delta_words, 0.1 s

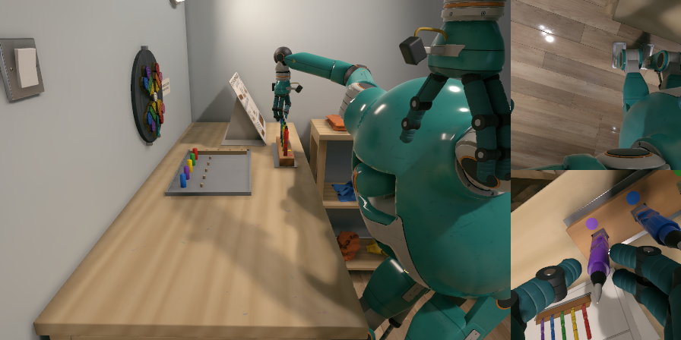R 113 312 1453, 3 100 3, -50 4 -86, 22, tips 0 -20 145, 12 19 146, -12 21 147. L 238 132 433, 0 100 0, -25 0 97, 126, tips 0 75 145, 12 -74 147, -12 -74 147. Base. Camera 441, 0 35 94, 100 0 0

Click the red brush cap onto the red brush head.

R up 6 open 1t500499501i500500500m500500500 B500500500
